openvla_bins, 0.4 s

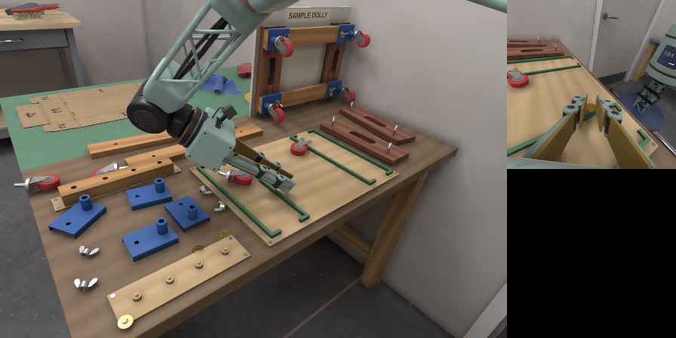R 72 25 765, 82 46 35, 6 54 -84, 21. Base. Camera 1297, 7 -84 -54

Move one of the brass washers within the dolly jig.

130 106 187 128 128 128 26 128 128 128
